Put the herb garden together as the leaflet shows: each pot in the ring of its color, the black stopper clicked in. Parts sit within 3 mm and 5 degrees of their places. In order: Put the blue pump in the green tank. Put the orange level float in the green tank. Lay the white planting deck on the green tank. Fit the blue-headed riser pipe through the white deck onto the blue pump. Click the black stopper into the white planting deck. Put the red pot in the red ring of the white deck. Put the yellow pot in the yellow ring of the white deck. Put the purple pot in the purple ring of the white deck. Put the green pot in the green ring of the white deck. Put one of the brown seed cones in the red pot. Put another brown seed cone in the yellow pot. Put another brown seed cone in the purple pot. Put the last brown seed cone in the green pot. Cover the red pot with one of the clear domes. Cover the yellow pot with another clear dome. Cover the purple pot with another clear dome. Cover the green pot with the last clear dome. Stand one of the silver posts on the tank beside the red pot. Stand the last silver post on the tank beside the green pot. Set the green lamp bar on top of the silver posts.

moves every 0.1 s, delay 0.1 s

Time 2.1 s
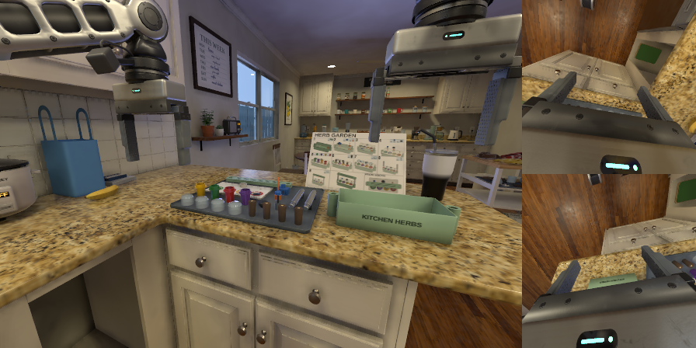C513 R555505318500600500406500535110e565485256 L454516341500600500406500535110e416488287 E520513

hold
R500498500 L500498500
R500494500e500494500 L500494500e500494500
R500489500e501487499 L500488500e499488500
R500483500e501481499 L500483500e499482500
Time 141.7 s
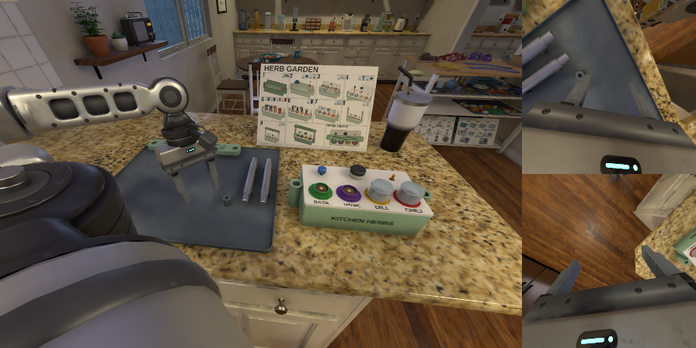C540 R617527230500600500431500572110e599494164 L464586334513598482422500438063e398529306 E546540

L448508500e486497460
L448508500e490498464
L448509500e493498468
L448508500e495497471
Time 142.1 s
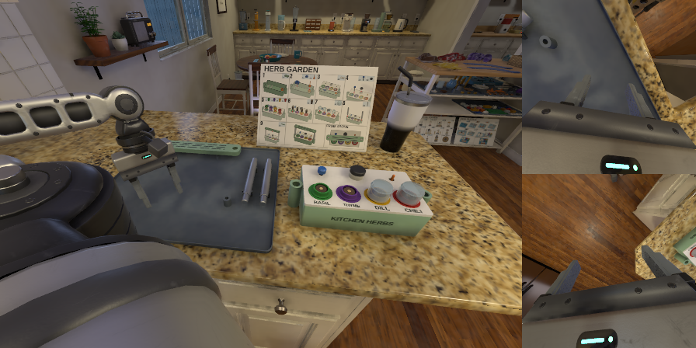C540 R617527230500600500431500572110e599494164 L441590334514597482422500438063e391528288 E546540

L448508500e497499476
L449508500e498499480
L451507500500501500500e499501486
L459506499
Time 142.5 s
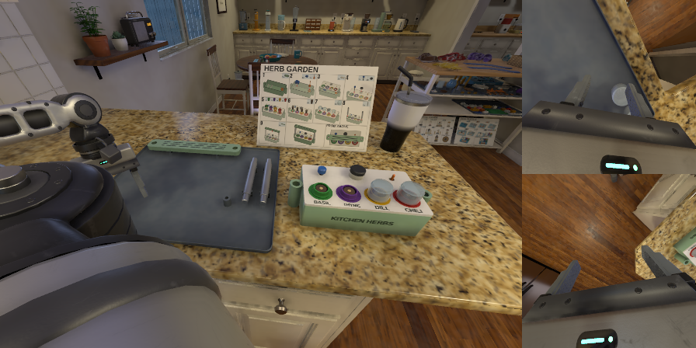C540 R617527230500600500431500572110e599494164 L419593334514597482422500438063e390527277 E546540

L470505500
L485503500
L495501500
hold
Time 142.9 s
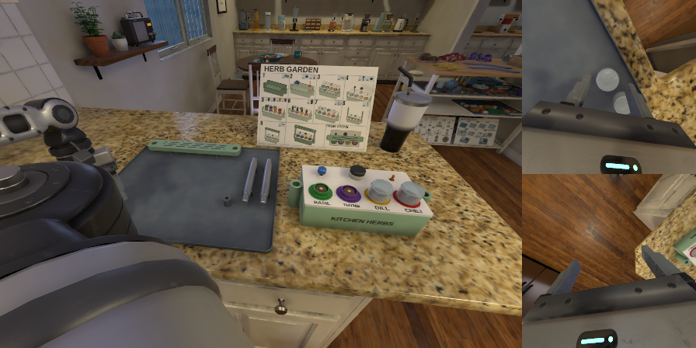C540 R617527230500600500431500572110e599494164 L408595334514597482421500438063e390528274 E546540

hold
L501510501
L502520502
L502524501
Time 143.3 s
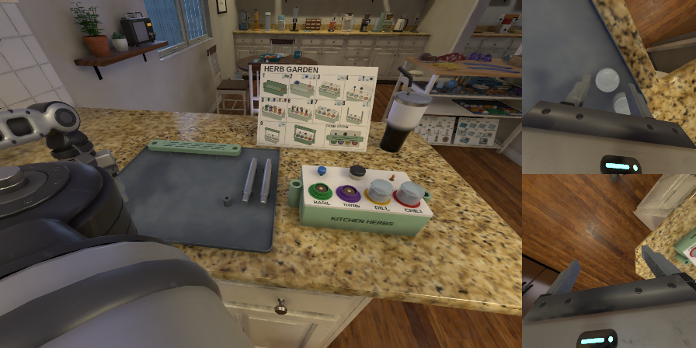C540 R617527230500600500431500572110e599494164 L408598334514597482421500438063e390528274 E546540

L500522500
L500514500
hold
L500500500
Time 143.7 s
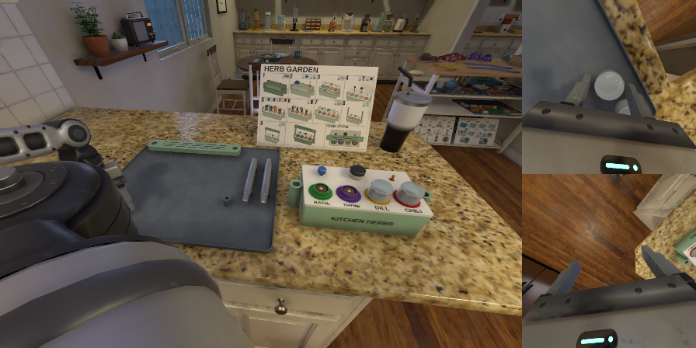C540 R617527230500600500431500572110e599494164 L408605334514597482421500438063e390530276 E546540

L500499500500500500473
hold
L500500500
hold
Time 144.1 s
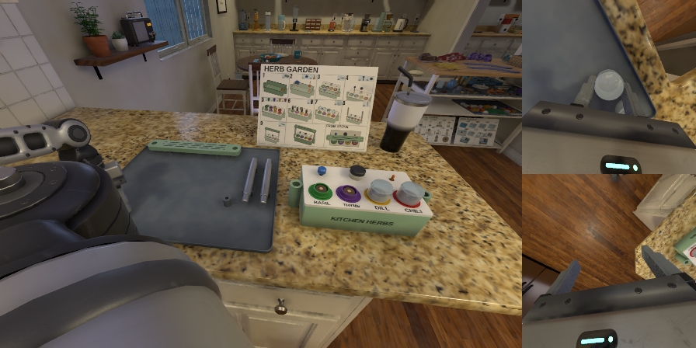C540 R617527230500600500431500572110e599494164 L408605334514597482421500438046e390530276 E546540

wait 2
L507491500e500501499
L516482500
L530479501
L544481501
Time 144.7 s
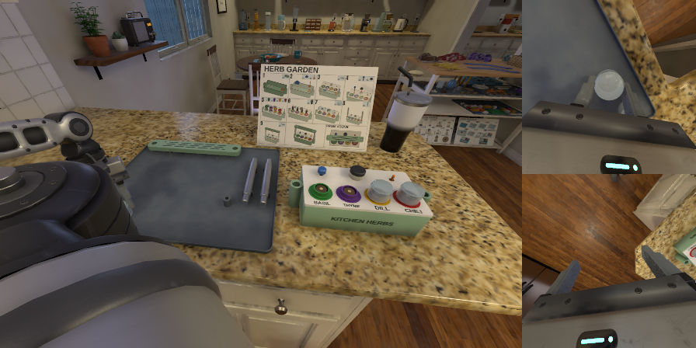C540 R617527230500600500431500572110e599494164 L413600334513598482421500438046e390530276 E546540

L551484501
L551486501e502502519
L551487501e504504525
L552487501e507503531
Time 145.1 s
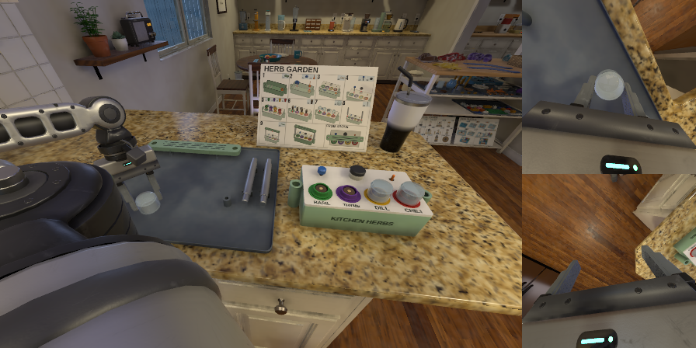C540 R617527230500600500431500572110e599494164 L435593335513598482421499438046e390528282 E546540

L552487501e509502534
L552487501e511503536
L552487501e515504540
L552487501
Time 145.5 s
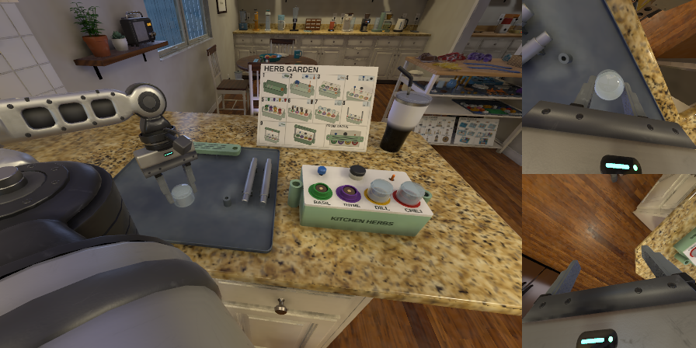C540 R617527230500600500431500572110e599494164 L457588335513598482421499438046e394530297 E546540

L552487501
L552488501
L552488501
L552487501
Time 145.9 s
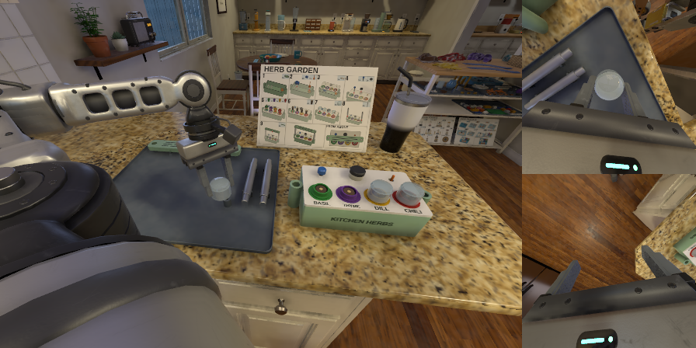C540 R617528230500600500431500572110e599495164 L480582336513598482421499438046e404531316 E546540

L552488501
L552489501
L552491501
L553492501
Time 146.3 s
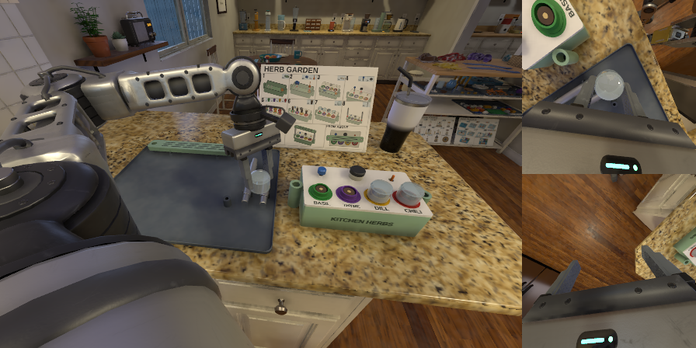C540 R617528230500600500431500572110e599495164 L503577336513597482421499438046e422532333 E546540

L553494501
L553496502
Re499500500 L553498502e552497513
L553500501e552496509
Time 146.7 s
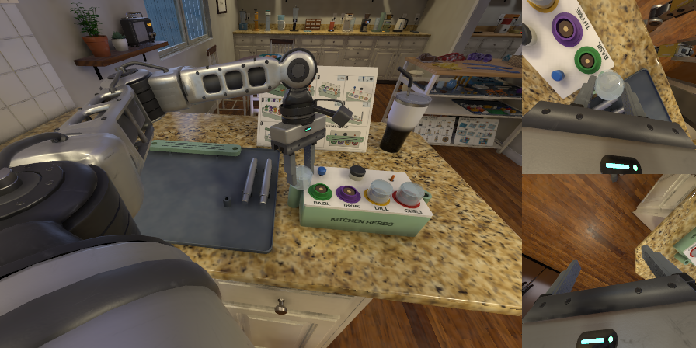C540 R617528230500600500431500572110e599494164 L526575336513597482421499438046e445533343 E546540

L553502501e551498505
L551504501
L539508501
L526511501
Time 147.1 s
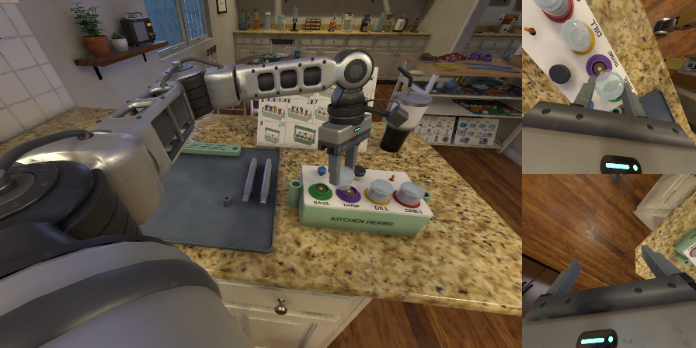C540 R617527230500600500431500572110e599494164 L549576336513597482421499438046e468531345 E546540

L512508502
L503503501
hold
hold
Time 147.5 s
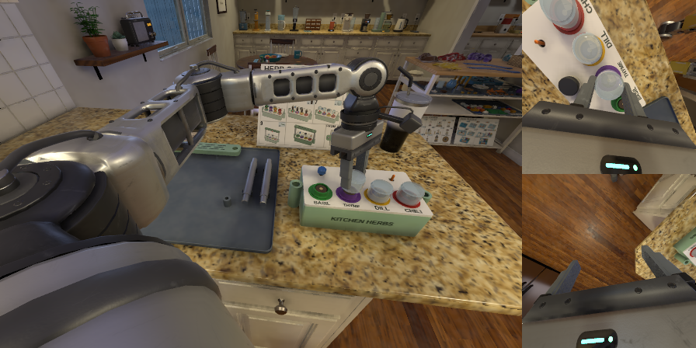C540 R617527230500600500431500572110e599494164 L554579336514597482421500438046e474533345 E546540

L500506500
L500512499
L500514499
L500512500
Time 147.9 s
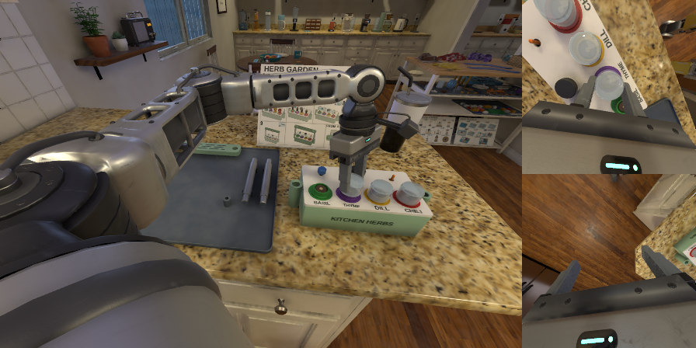C540 R617527230500600500431500572110e599494164 L553582336513597482421500438046e474534345 E546540

L500507501
L499502500500499501514
hold
L500500500500500500500
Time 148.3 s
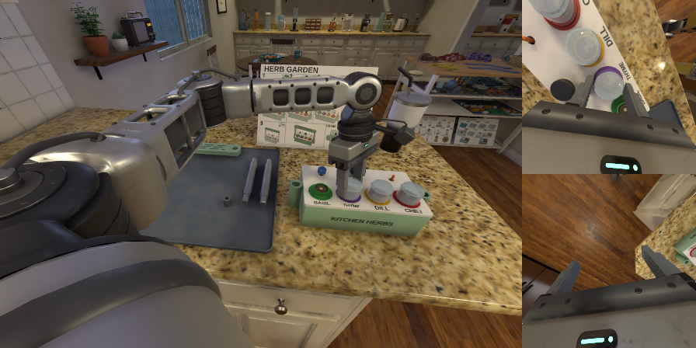C540 R617527230500600500431500572110e599494164 L553584336513598482422499438060e474535345 E546540

hold
L500500500
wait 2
L500488500
L498476500
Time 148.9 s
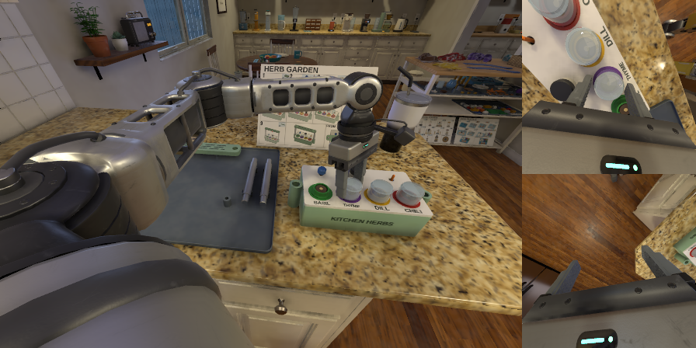C540 R617527230500600500431500572110e599494164 L553584336513598482422499438060e474535345 E546540

L485471500
L468475500
L455486500e457493501
L449497500
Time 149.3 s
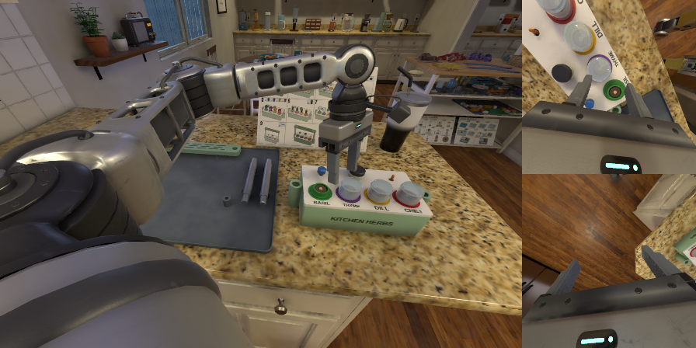C540 R617527230500600500431500572110e599494164 L544573336514598483422500438060e468531345 E546540

L447505499
L448507499
L447509500
L447509500
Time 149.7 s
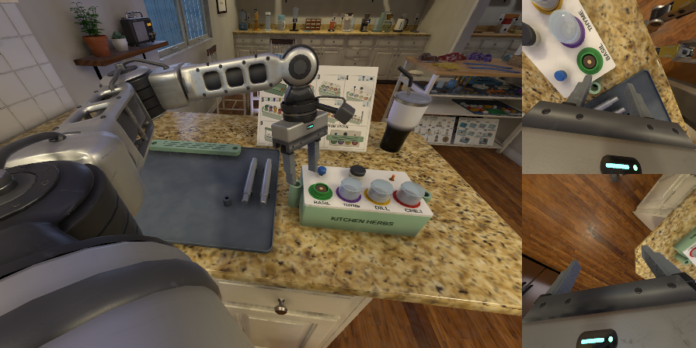C540 R617527230500600500431500572110e599494164 L521574336514598483422500438060e445531343 E546540

L448508499
L448508499499500501503
L448508500
L447508500
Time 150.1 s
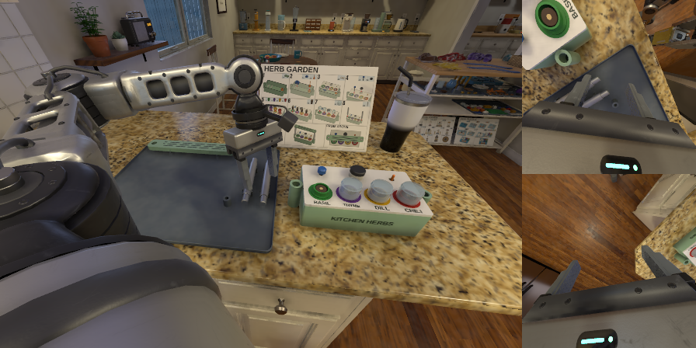C540 R617527230500600500431500572110e599494164 L498578336514597482422499438063e423532333 E546540

L447508500500500500500
L448509499e463497459
L448508499e468501458
L448508500e473499457
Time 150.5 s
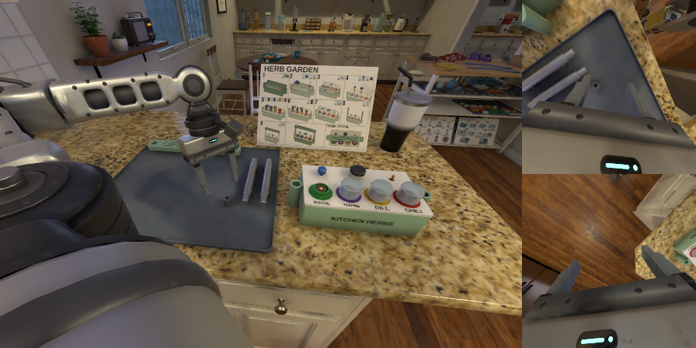C540 R617527230500600500431500572110e599494164 L475582336514597482422500438063e405531316 E546540

L448508500e477496457
L448508500e482498460
L448508500
L448508500
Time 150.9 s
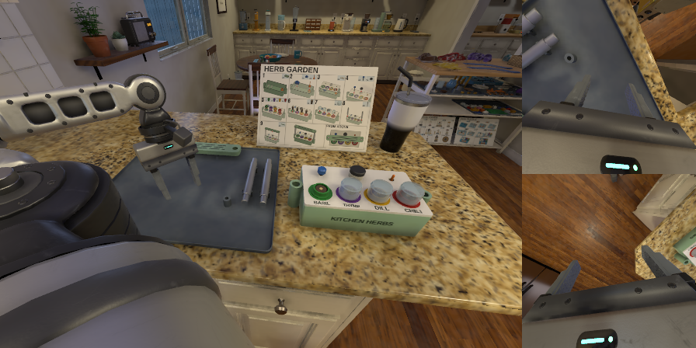C540 R617528230500600500431500572110e599495164 L453585336514597482422500438063e394531297 E546540

L447508500
L447508500
L448508499e496500475
L448508500e497504478
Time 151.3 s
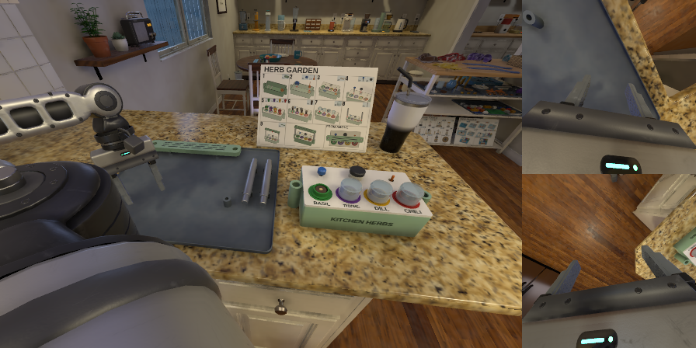C540 R617528230500600500431500572110e599494163 L429589336514597482422500438063e390529283 E546540

L448508500
L448508500
L448508500
L450508499
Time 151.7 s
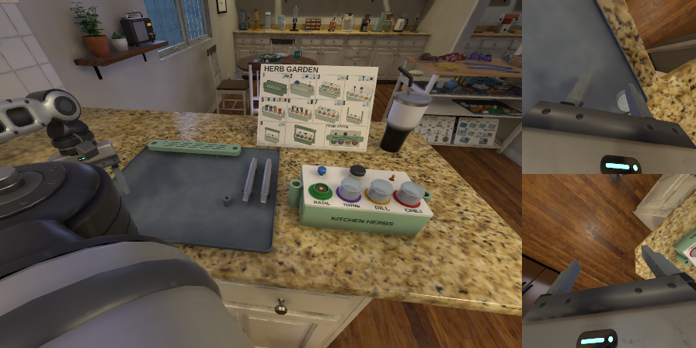C540 R617527230500600500431500572110e599494164 L407592336514597482422500438063e390529275 E546540

L459506499
L471505500
L485502501
hold
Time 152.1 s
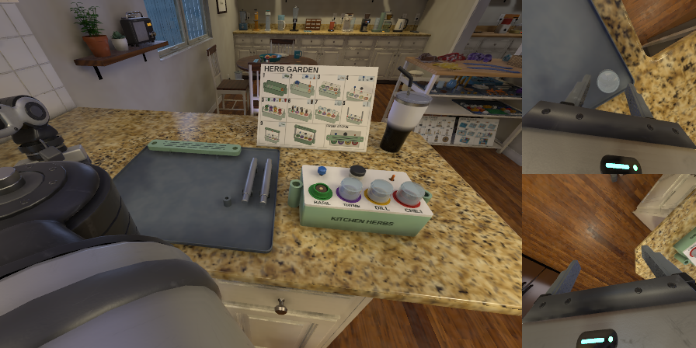C540 R617527230500600500431500572110e599494164 L391595336514597482422500438063e390530275 E546540

L500500500
hold
L500502500
L500511501500501500500
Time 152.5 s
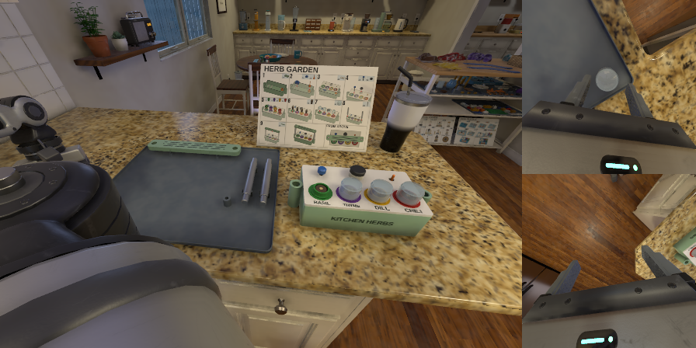C540 R617527230500600500431500572110e599494164 L390595336514597482422499438063e390530275 E546540

L501520502e499511504
L501524502
L501523501
L500514500501500500500
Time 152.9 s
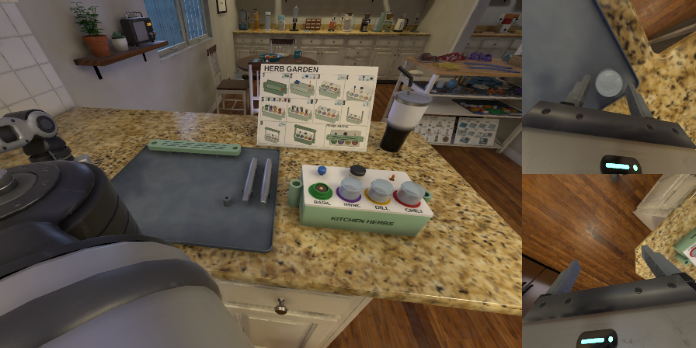C540 R617527230500600500431500572110e599494164 L391603336514597482421499438063e390533276 E546540

hold
hold
hold
L500500500500500500473
hold
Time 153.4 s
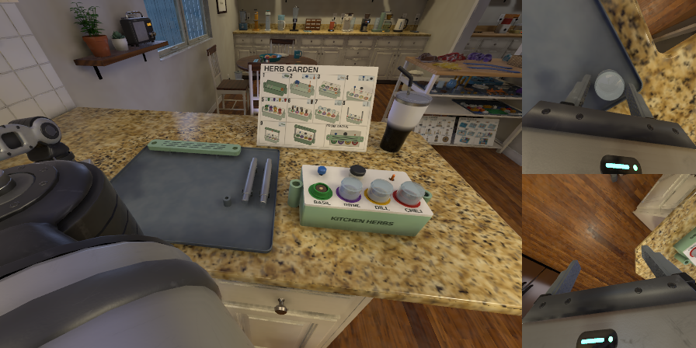C540 R617527230500600500431500572110e599494164 L391605336514598483421500438063e390534276 E546540

hold
hold
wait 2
L507491500
L516483500
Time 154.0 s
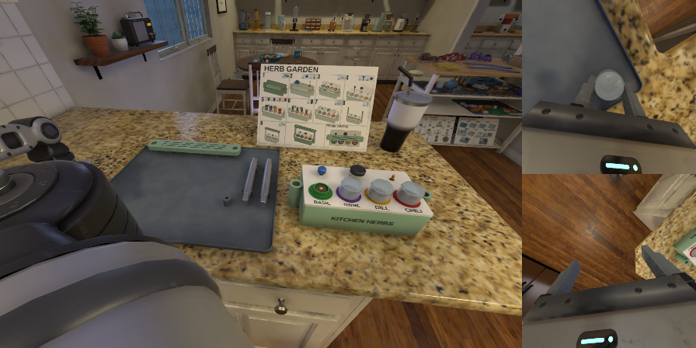C540 R617527230500600500431500572110e599494164 L391605336514598483421500438046e390534276 E546540

L531482501
L545485501
L552487501e500499504
L553489501
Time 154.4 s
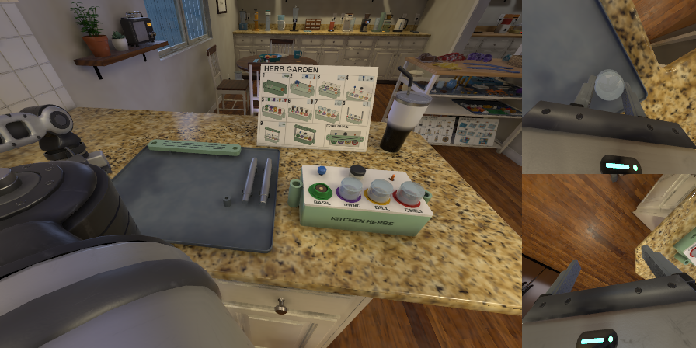C540 R617527230500600500431500572110e599494164 L403598337513598483421500438046e390531276 E546540

L552491501
L552491501
L553491501
L553491501e504503525
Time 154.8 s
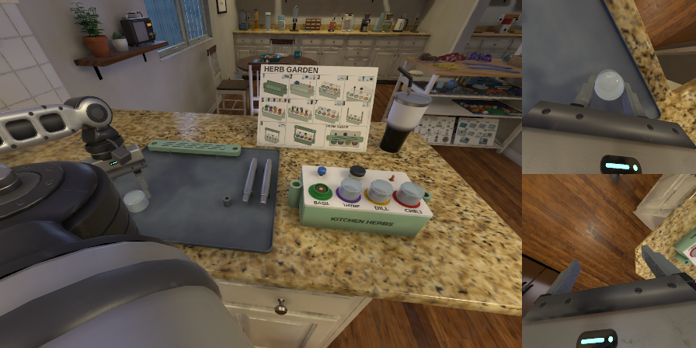C540 R617528230500600500431500572110e599494164 L426594337513598483421500438046e390531281 E546540

L552491501e507506529
L552490502
L553491501
L553491501
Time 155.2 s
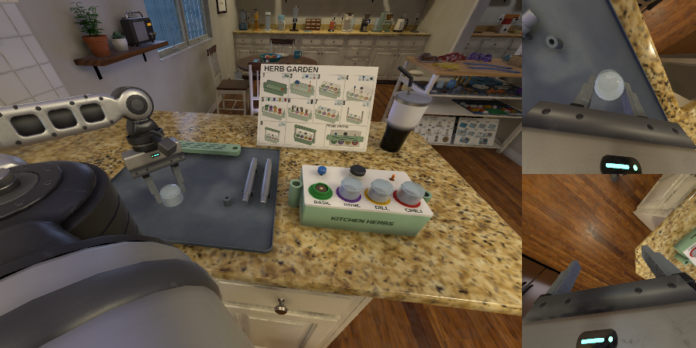C540 R617527230500600500431500572110e599494164 L449590337513598483421500439046e393531294 E546540

L552491501
L552491501
L553491501
L553491501
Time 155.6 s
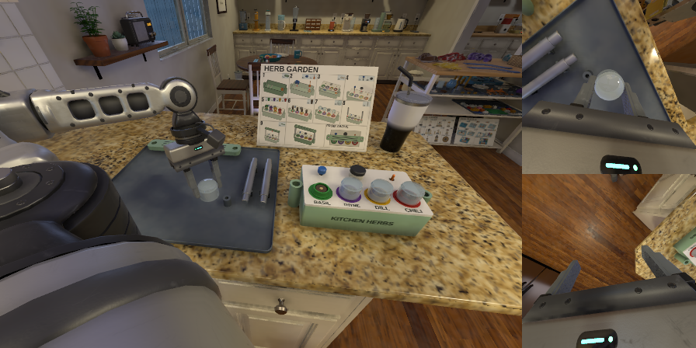C540 R617527230500600500431500572110e599494164 L472586338513598483421500439046e402531312 E546540

L553491501
L552491501
L552491501
Re500500499 L552491501e545497529
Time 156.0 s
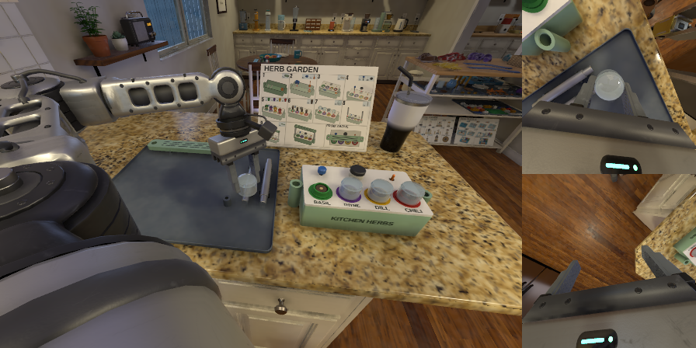C540 R617527230500600500431500572110e599494164 L496582338513598482421499438046e418532330 E546540

L553491501e547495525
L552491501e549495521
L552493501
L550495501
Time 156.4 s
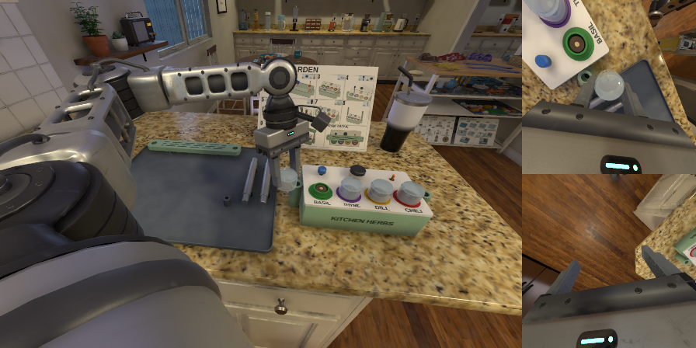C540 R617527230500600500431500572110e599494164 L518578338513598482421499438046e440530341 E546540

L540501501
L528505501
L514505501
hold
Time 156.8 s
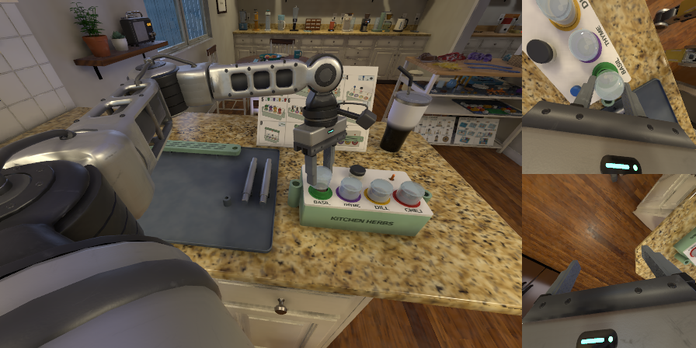C540 R617527230500600500431500572110e599494164 L536578338513598482421499438046e457530345 E546540

hold
hold
L499506499
L499512498
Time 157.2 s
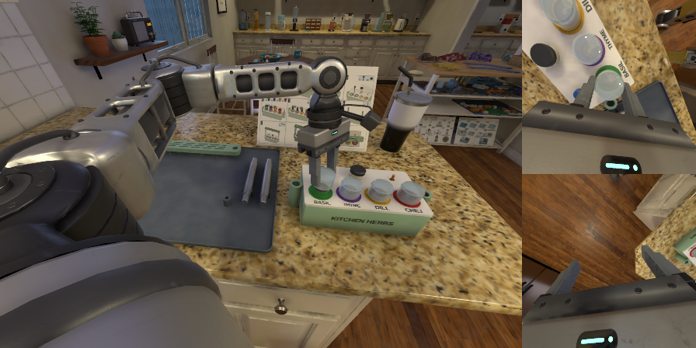C540 R617527230500600500431500572110e599494164 L537578339514598483421500438046e458530345 E546540

L499513499
L500511500
L500507500
L500503500500499500514
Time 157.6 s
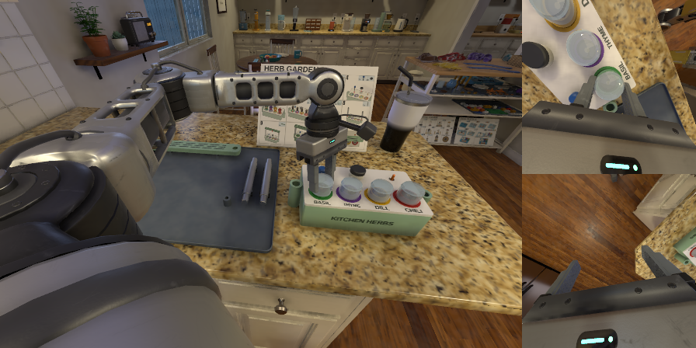C540 R617527230500600500431500572110e599494164 L537583338514598482421500438046e458532345 E546540

hold
L500500500500500500500
hold
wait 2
L500486500
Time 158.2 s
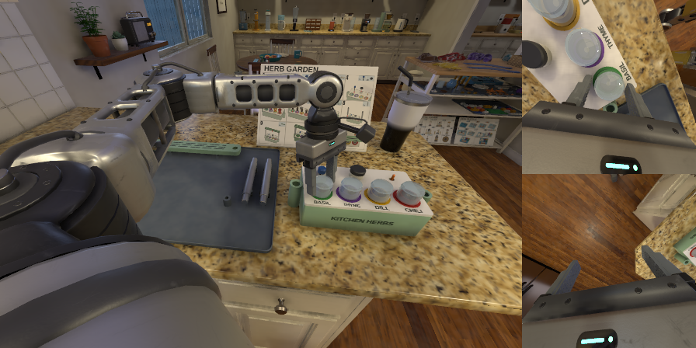C540 R617527230500600500431500572110e599494164 L537584338514598483422500438060e457533345 E546540

L499474501
L492473507499502500500
L485481513497505500496
L483491516494510498500
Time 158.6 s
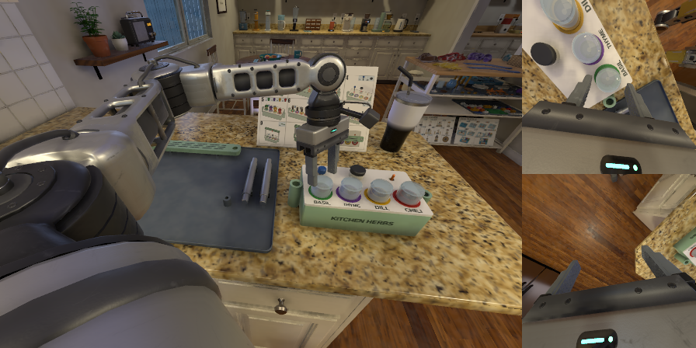C540 R617527230500600500431500572110e599494164 L536576339513597482421500439060e456530345 E546540

L483501514492515498492e489501498
L482507514492517498500
L480509516492517498497
L477512518492517497500
